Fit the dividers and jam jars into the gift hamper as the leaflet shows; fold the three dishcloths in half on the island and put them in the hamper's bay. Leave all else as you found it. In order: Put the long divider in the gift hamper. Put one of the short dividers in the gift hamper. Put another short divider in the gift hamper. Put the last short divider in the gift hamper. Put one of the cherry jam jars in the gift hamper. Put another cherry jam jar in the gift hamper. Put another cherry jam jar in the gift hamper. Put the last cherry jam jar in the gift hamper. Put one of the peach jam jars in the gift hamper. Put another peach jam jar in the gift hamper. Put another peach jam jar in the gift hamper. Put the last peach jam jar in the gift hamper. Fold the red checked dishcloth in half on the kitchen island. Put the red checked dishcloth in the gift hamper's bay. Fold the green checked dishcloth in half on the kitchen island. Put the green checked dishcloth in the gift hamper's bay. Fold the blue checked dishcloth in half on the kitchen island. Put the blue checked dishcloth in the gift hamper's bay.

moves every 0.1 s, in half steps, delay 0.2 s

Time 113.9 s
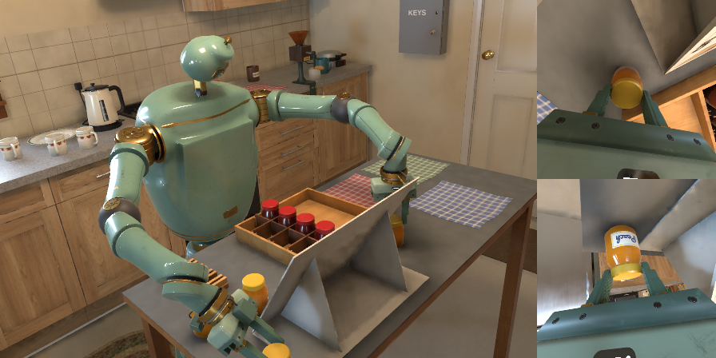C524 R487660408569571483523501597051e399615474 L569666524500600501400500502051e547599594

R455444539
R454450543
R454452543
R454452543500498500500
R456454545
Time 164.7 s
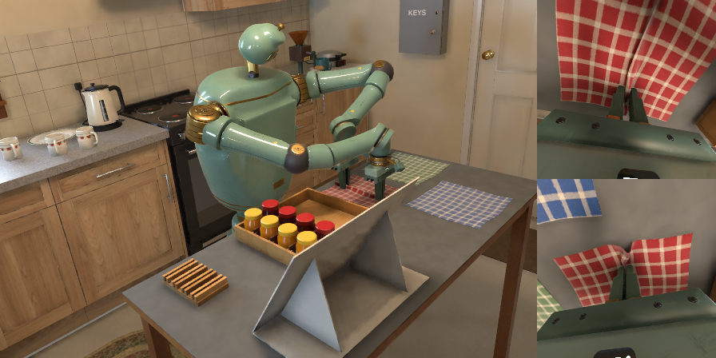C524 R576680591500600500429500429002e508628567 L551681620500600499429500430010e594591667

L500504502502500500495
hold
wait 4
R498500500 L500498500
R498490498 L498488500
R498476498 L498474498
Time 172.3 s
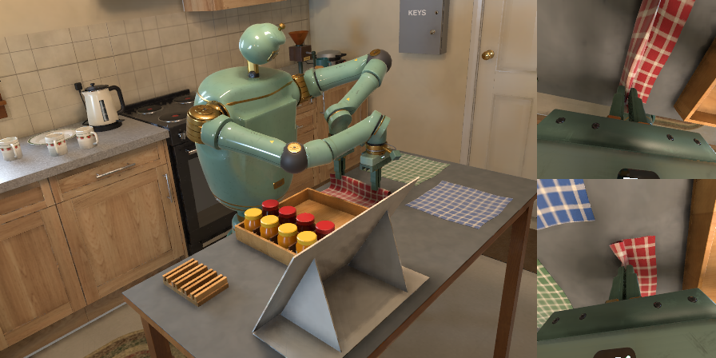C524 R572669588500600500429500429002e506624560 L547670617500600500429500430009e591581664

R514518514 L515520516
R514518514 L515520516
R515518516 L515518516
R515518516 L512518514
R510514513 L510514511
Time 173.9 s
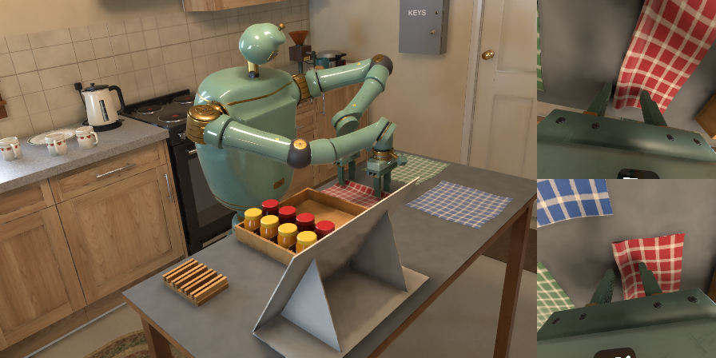C524 R578676593500600500429500429050e510625569 L553676623500600500429500429050e593586671

R500486502 L498486500
R498488502 L498488500
R498490500 L500492500
L500494500
hold
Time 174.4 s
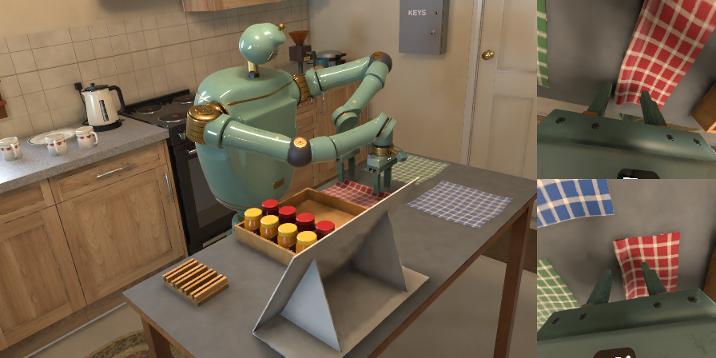C524 R578672593500600500429500429050e510623569 L553673623500600500429500429050e593584672

hold
hold
R500502502500500500490 L500504502500500500490
R500506502 L501508504
R503514504 L503516506
R503520504 L505520507
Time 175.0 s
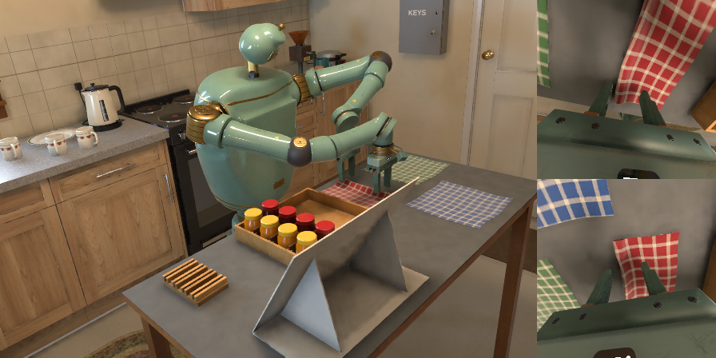C524 R578673593500600500429500429040e510623569 L553673623500600500429500429040e593584672

R503522506500498500500 L507522507498498500500
R503520506 L507522507
R501516504 L505518507
R500510502 L501512506
R500504502
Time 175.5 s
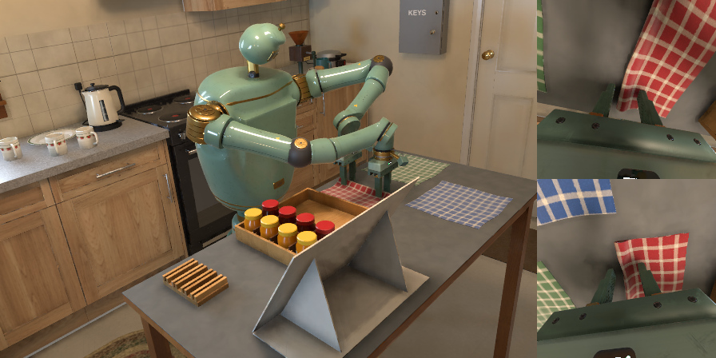C524 R579678594500600500430500429040e510625572 L555679625500600500430499429040e594588674

L500500500
hold
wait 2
R498502500 L498500500
R498504500 L498502500
R500504500 L498504500
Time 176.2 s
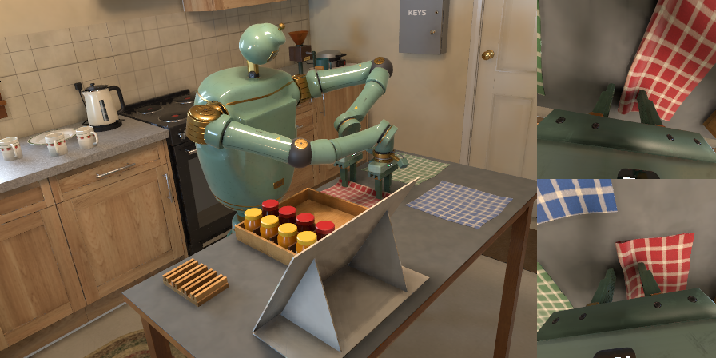C524 R579679595500600500430500429040e510626572 L555680625500600499430499429040e594589674

R500504500 L500504500
hold
R498502500 L500502502
R498504500 L498504502
R500504500
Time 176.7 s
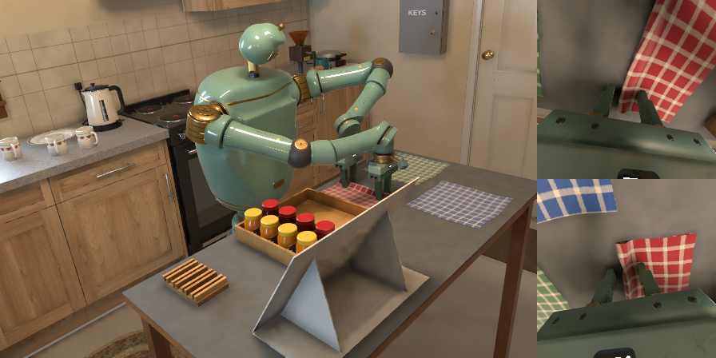C524 R579680595500600500430500429040e510626573 L555681625500600499430499429040e594590674

R500504500
hold
hold
R498504500502500500494 L500504500502500500494
hold
R500504500502500500494 L500502502502500500494
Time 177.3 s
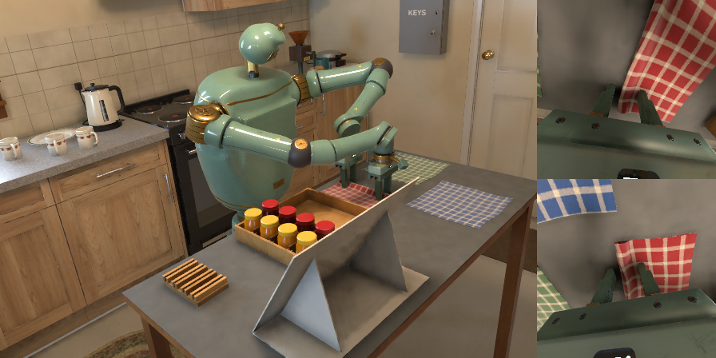C524 R579680595500600500430500429040e510626573 L555681625500600499430499429038e595590674

hold
R500502502500500498494 L500502502500500498494
L500504502
R500502502502500500494 L500504502500500500494
hold
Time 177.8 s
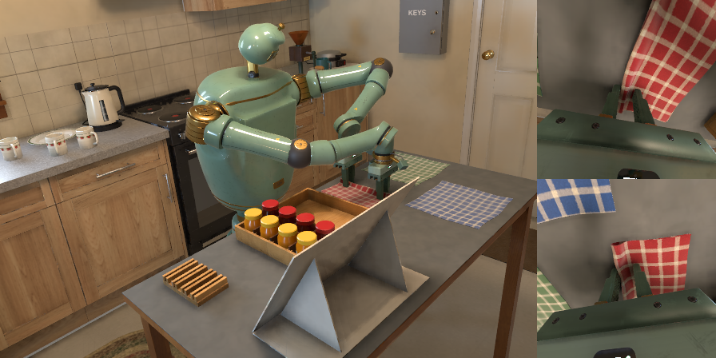C524 R579680594500600500430500429024e510626572 L555681625500600499430499429023e594590674

R502504502500500500494 L502502502502500500494
hold
R500504502500500500496 L500504502500500500496
R500502502
R500502502502498500497 L500502502500500500497
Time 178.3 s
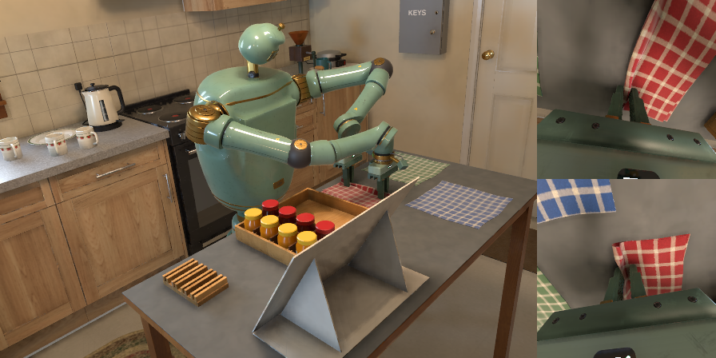C524 R579680594500600500430500429008e510626573 L555681625500600499430499429010e595590674

hold
R500504502500500498497 L500502502502500500497
L500504502
hold
R500502502502500500504 L500502502
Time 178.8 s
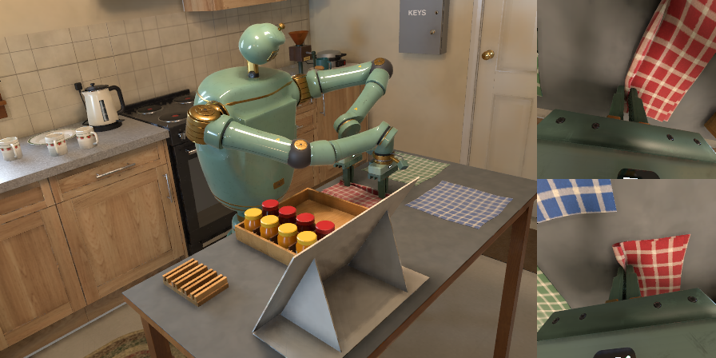C524 R579680594500600500430500429002e510626572 L555681625500600500430499429009e595590674

hold
R500504502
R500504502500500500500 L500504502
hold
hold
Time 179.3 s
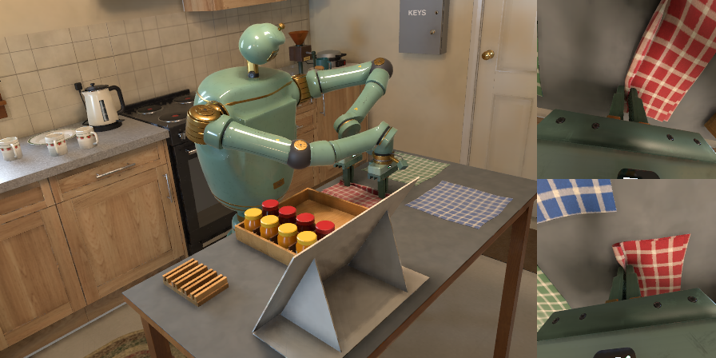C524 R579680594500600500430500429002e510626572 L555681625500600500430499429009e595590674

hold
R500494500 L498494500
R497484496 L497484496500498498500
R495468493500498500500 L493468493
R491456491 L491456491500498500500
R490450489 L490452489
R492450489 L490452487502498500500
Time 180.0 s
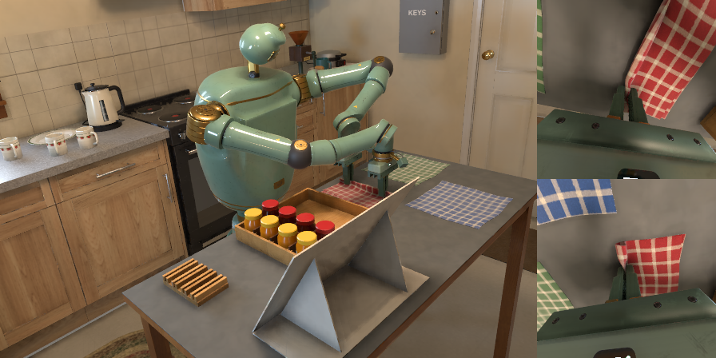C524 R579676594501600500431500428002e510625569 L554676624500600499430500428009e594585674

R492452485500500502500 L487450484
R489452483 L487452482
R489452483 L487454482
R489452481 L487454482500502500500
R489454481 L487452480
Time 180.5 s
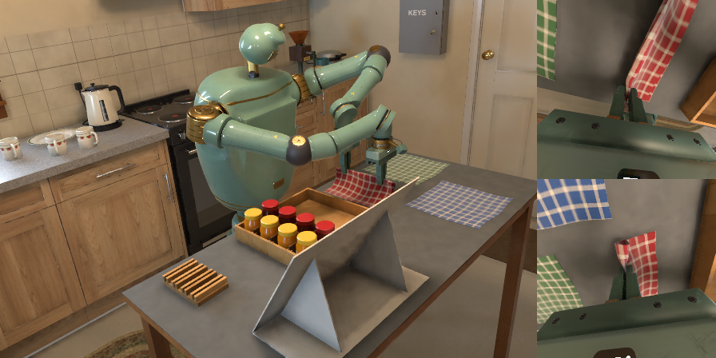C524 R576663590500600500431500428002e509619563 L551664620501600500431500427009e590576671

R487454482 L487454480
R489454481500502500500 L485454480
R489456479 L485456480
R487456478 L485456478500502500500
R484458476500502502500 L484460476
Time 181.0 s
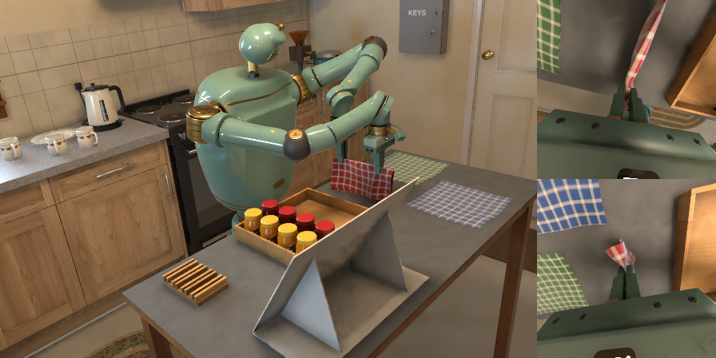C524 R573650584500600500430500429002e508612557 L548650614501600500431500428009e586567668

R482462472 L479464471500502502500
R481468468500502500500 L477468467500502502500
R479470465500502500500 L477470465500502500500
R476470463 L477472465500502500500
R476472463500502500500 L474474463500502500500
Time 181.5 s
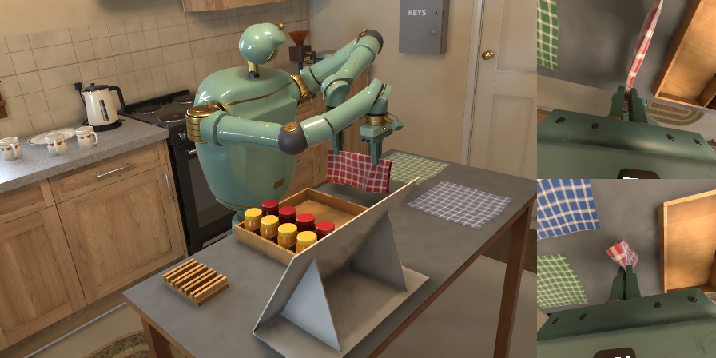C524 R569640577500600500429500430002e504605550 L543641606501600500429501429009e581561662

R477476465500502500500 L472478464500502500500
R472482464 L470482464498502500500
R470488462500502500500 L470488464
R468494462 L466492463
R466498463 L464496463
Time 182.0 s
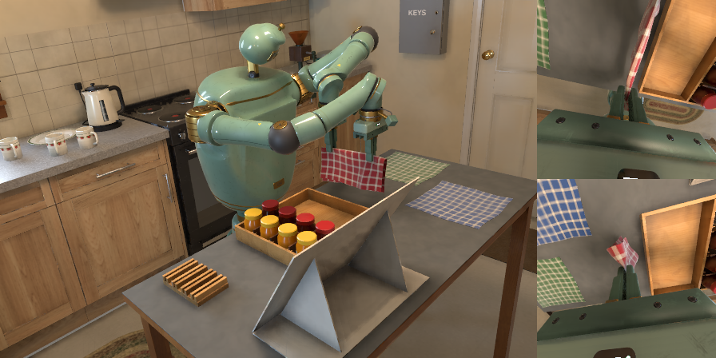C524 R562635567500600500428501431002e498602540 L536636596501600500428500431009e575558652

R464500463 L464500463
R464500463 L464500463
R464500463 L464500463
R464500463 L464500463
R466500463 L464500463
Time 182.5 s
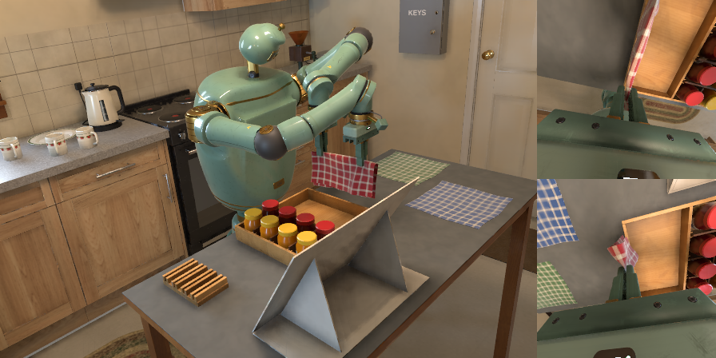C524 R552635557501600501428501431002e488602531 L526635586501600500428500431009e567558641

R466500463 L464500463
R466502463 L464502465
R466504463 L464504465
R466508465 L465508467
R467514467 L467514467
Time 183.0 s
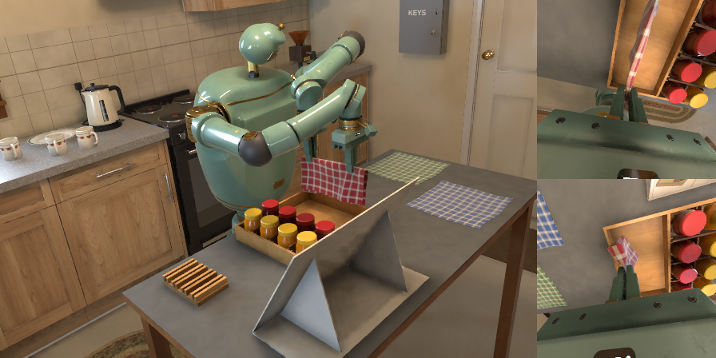C524 R543635547500600501428501431002e478603524 L517636576501600500428500430009e558559631

R467520469 L467520469
R469522470 L467524471
R469524470 L467526471e479534465
R469524470 L470526472e487544466
R476518477 L476520477e492540473
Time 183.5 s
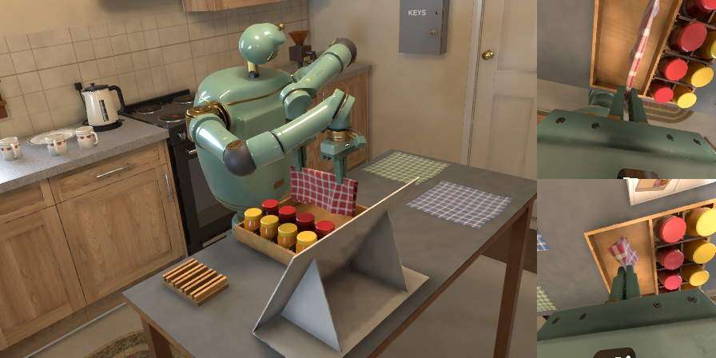C524 R536640540500600501428501431002e468608519 L509641569501600500428501431009e551565622

R484512486 L483512484e493526483
R493506495 L491506495e497512492
R498502498 L498502500
hold
hold
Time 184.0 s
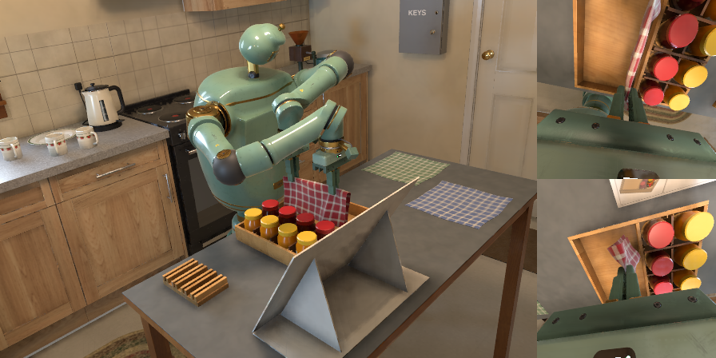C524 R531644536500600501428501431002e464610518 L505645564501600500428500431009e549571618

hold
hold
hold
hold
hold
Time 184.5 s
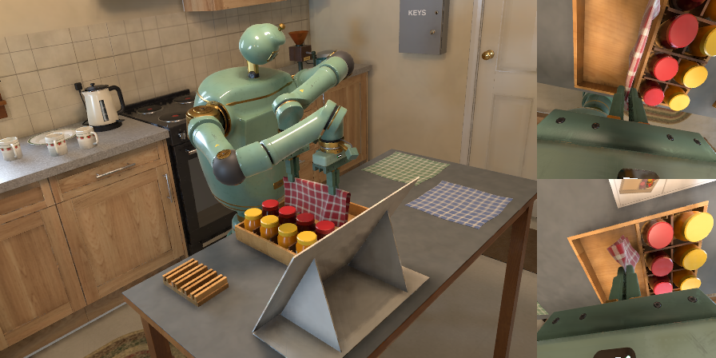C524 R531644535500600501428501431002e464610518 L505645564501600500428500431009e549571618

hold
hold
hold
hold
hold
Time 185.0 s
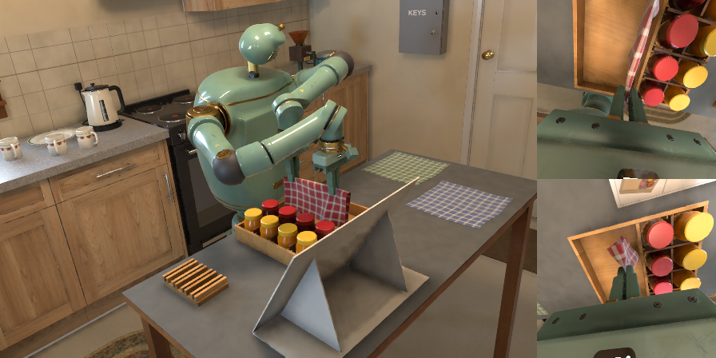C524 R531644535500600501428501431002e464610518 L505645564501600500428500431009e549571618

hold
hold
hold
hold
hold
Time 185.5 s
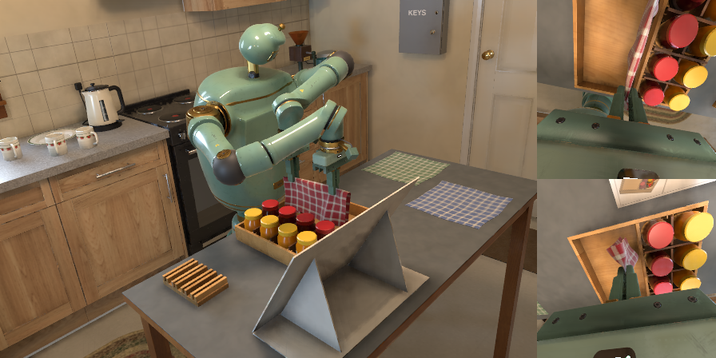C524 R531644535500600501428501431002e464610518 L505645564501600500428500431009e549571618

R500504502498500500500 L498504500
R500508502 L500508502
R502516502 L501516504502502502500
R503520504 L503522504
R505524505 L503524506
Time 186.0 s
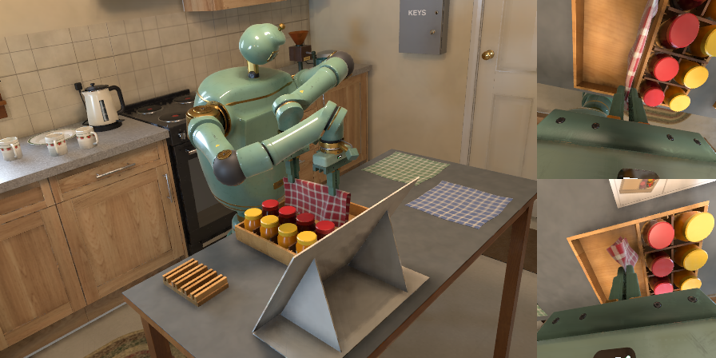C524 R531645536500600500428500431002e464612518 L505646564500600500428500431009e550572618

R505524509 L505524509
R508522511 L508522511
R510522511 L510522511
R512520510 L512520510
R512520512 L512520512
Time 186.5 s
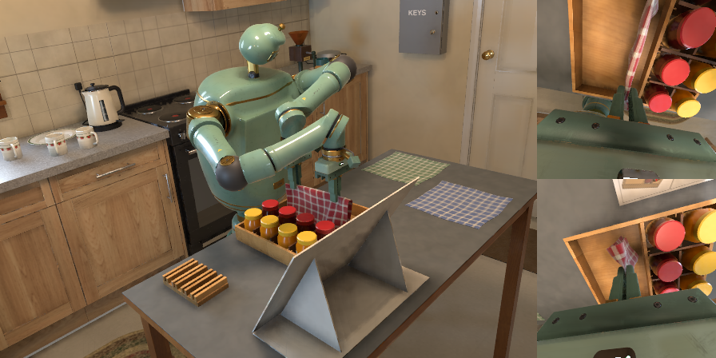C524 R533651537500600500428500431002e466616520 L506652566500600500427500431009e552575618

R512518512 L512518514
R512518514 L513518516
R515518516 L512518514
R515518516 L514518514
R514516514 L515516516
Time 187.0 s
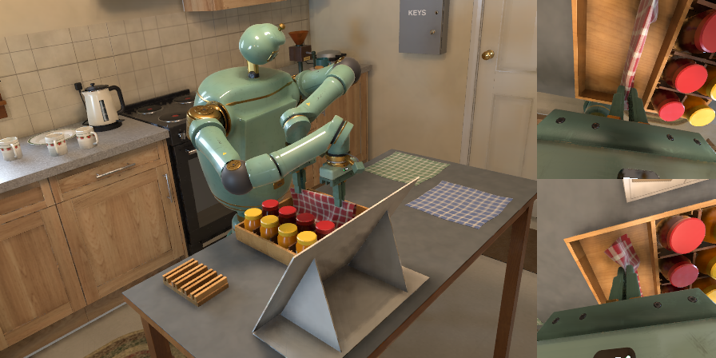C524 R536657541500600500428500431002e469620522 L510658569500600500427500431009e556577619

R514516514 L515516516
R512518514 L515516516
R513518516 L515518516
R514516514 L514518514
R514516514 L512518514
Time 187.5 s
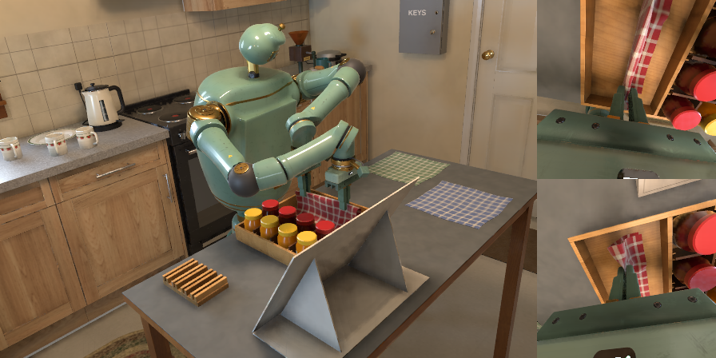C524 R540662544500600500428500431002e473624525 L514662573500600500427500431009e560579621

R514518514 L512516514
R512518514 L512518514
R512518514 L514518514
R512518514 L514518514
R512520514 L512518514
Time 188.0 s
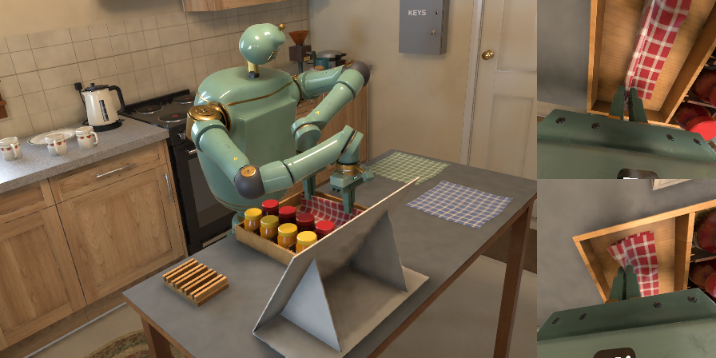C524 R544667548500600500428500431002e476627528 L518668577500600501427500431009e564581623

R512520514 L512520514
R512518512 L514518512
R512516512 L512518512
R510514511 L510514511
R507510507 L505510507
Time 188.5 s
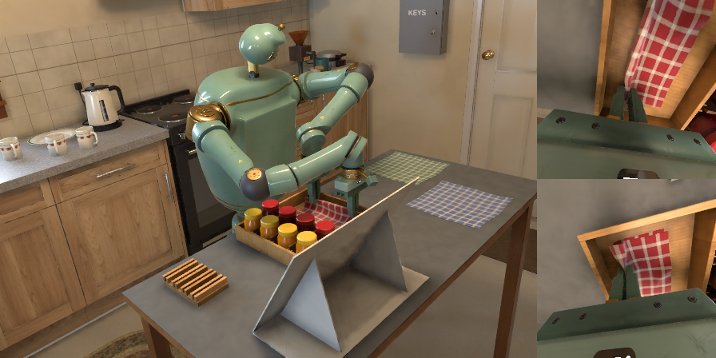C524 R548672551500600500428500431002e479631531 L521673580500600501427500431009e567584625

L503504504
R500500502 L500500502
hold
hold
R498496500500500500524 L500496500500500500517
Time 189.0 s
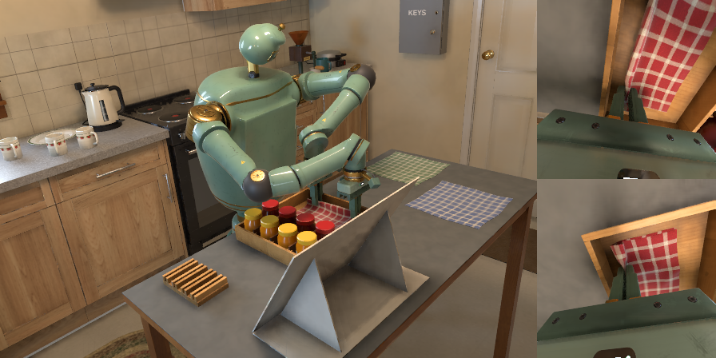C524 R549674552500600500428500431002e480632532 L522674581500600501427500431009e568584625

R498492500 L500492500
R500488500 L498488500
R500486500 L498488500
R498484500 L498484500
R498482500 L498482500
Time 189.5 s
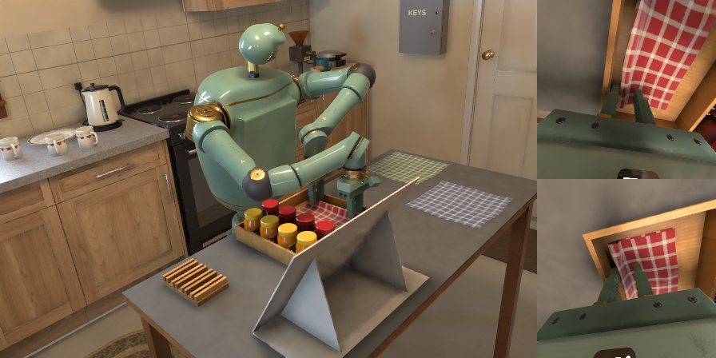C524 R549672552500600500428500431026e480630532 L522673581500600501427500431026e568583626

R498482500 L498482500
R498484500 L498486500
R500490500 L498490500
R500494500 L498494500
hold
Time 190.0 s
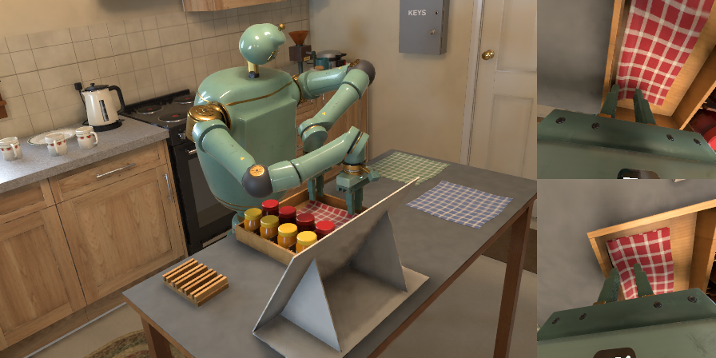C524 R548668552500600500428500431026e481627531 L522669581500600501427500431026e568581626

hold
hold
R503486506 L503486506
R506474511 L508474511498500498500
R513462522 L515462522
R519458532 L521460533
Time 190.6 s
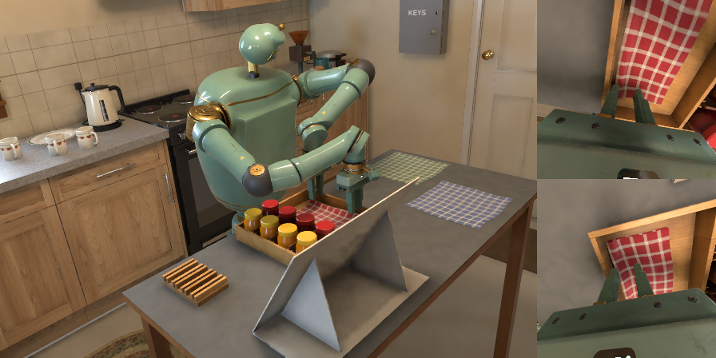C524 R549666552500600500428500431026e482625530 L522667581500600500427500431026e568578628

R529466544 L531468546500498500500
R537480555 L539482557
R540492561500498500500e549496545 L542494562
R542496562 L544498562502498500500
R542498562500498500500 L544498564
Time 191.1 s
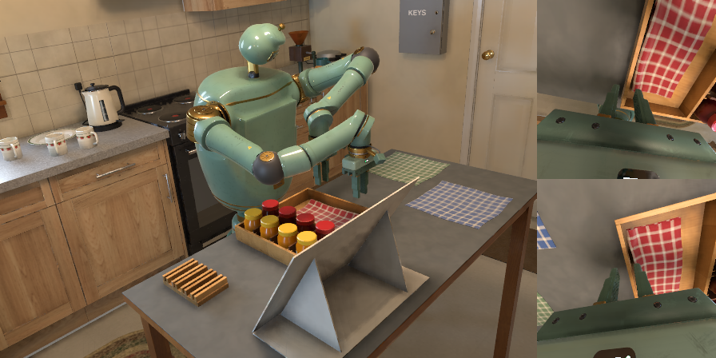C524 R557658565500600500428500431026e492619537 L531659594500600499428499431026e577572641

R542498562 L544496564500498500500
R540498563500498500500 L544498564500498500500
R540496563500498498500 L542498562e532504576
R542496562500498498500 L542498564502498500500e526506577
R539496559500498498500 L542498560e522508578
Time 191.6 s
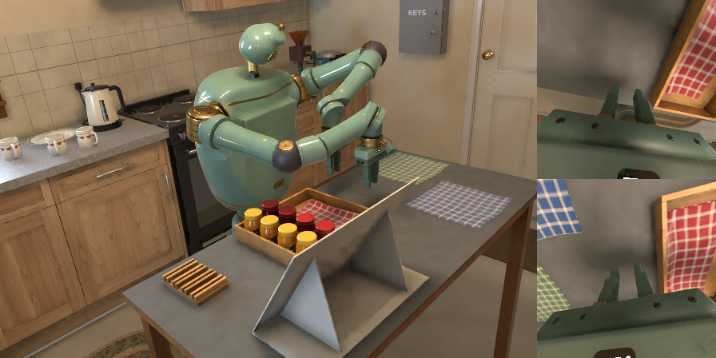C524 R568658579499600500429499429026e504617552 L542659609500600499429499429026e586572660

R532498548 L533498548502498500500e515508562
R521498531 L521498533
R508498515 L510498515
hold
R500500500
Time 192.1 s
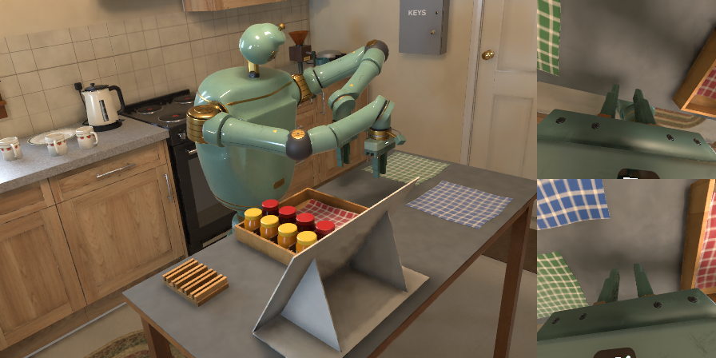C524 R576658591499600499430499429026e510615564 L551659621499600499430499429026e590573674

L498500500
hold
hold
hold
B500502500
B501509500
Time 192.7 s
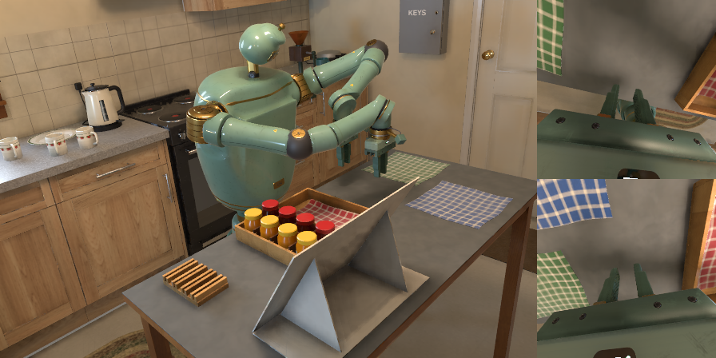C524 R576658591500600499430500429026e510615564 L551659621500600500430500429026e590573674

B502519500
B503529500
B504538500
B504545500
B505550500
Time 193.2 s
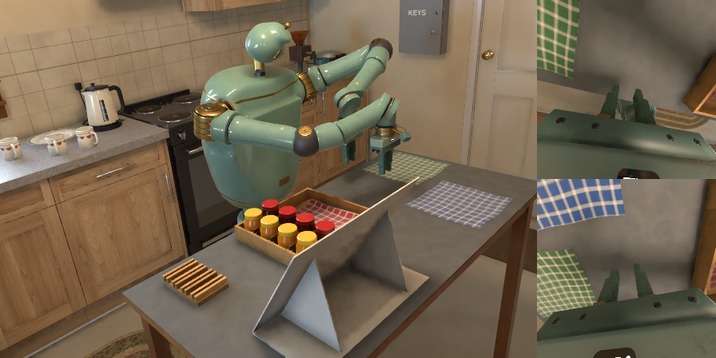C524 R585658599500600500430500429026e519615572 L559659629500600500430500429026e599573682

B506555500
B506558501
B505559501
B505556500
B505554500
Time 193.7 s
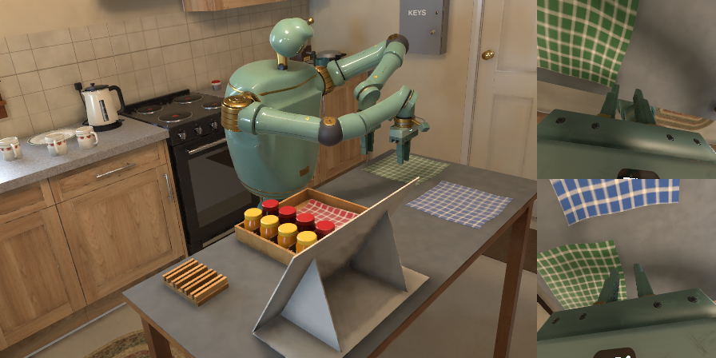C524 R608658622500600499430499429026e540615592 L583659651500600500430499428026e619573702

B505548500
B504541500
B504533501
B503524501
B501514500
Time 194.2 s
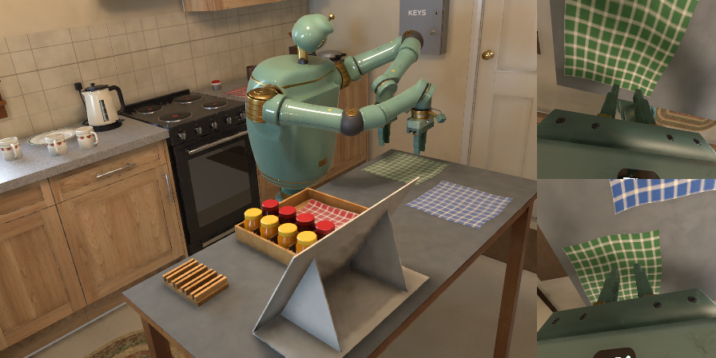C524 R623658636500600499430499429026e557615608 L598659665500600499430499428026e637573718

hold
hold
hold
hold
hold
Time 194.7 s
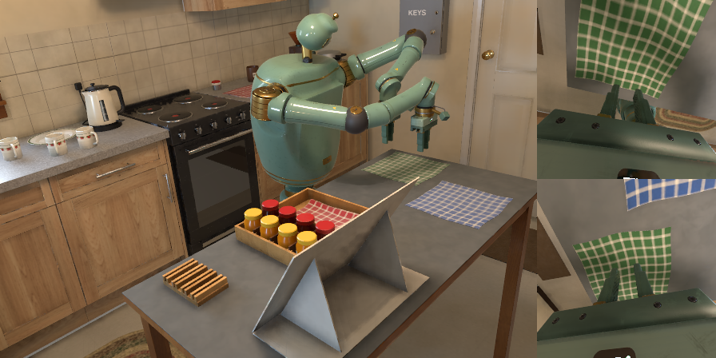C524 R626658638500600499430500429026e560615611 L600659668500600500430500428026e639573721

hold
hold
R500508500500500500524 L500508500500500500524
R502520500 L500520502
R502534502 L501534504
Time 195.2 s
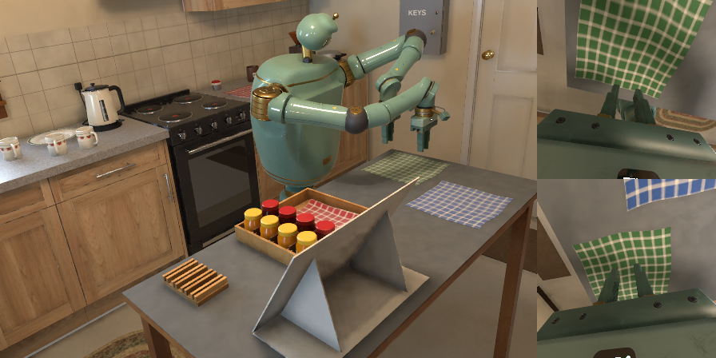C524 R626658638500600499430500429035e560616611 L600659668500600500430500428038e639574721

R504544499 L499544504
R504550501 L499552506500502500500
R504552499 L501552506
R504552501500502498500 L501552504
R504548499 L499550504
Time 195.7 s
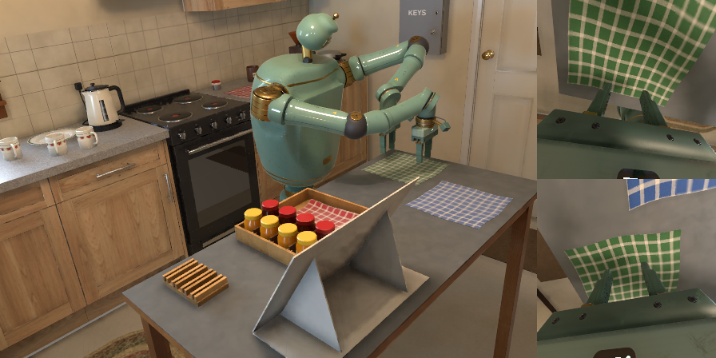C524 R627670638500600500430499429050e559622613 L600671669500600500430500429050e642582718

R502536500 L499538504500500498500
R500526500 L501526504
R500512502
L498502500
hold
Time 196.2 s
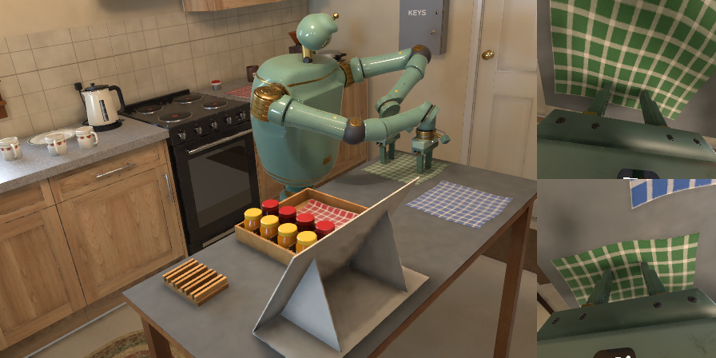C524 R628679638500600500429500429050e559626615 L601680670500600500430500429050e643588715

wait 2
R500502500 L500502500
R500504500
R500506500 L500504500
R498506500 L498504500
R498506500 L498504502
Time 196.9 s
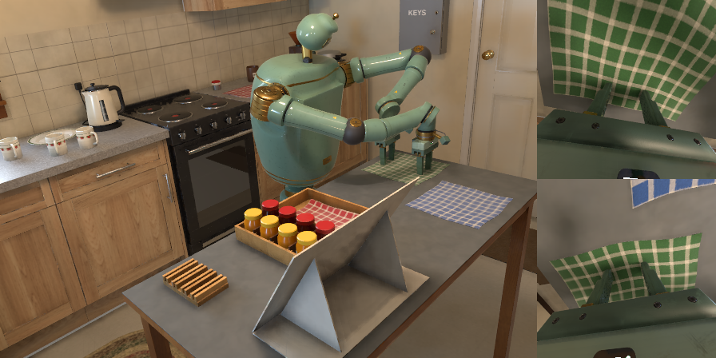C524 R628680638500600499429500429050e559627616 L600681670500600500430500429050e643589715

R498506500 L498506502
hold
L498504502
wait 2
R498506500502500502497 L498504502500502500497
hold
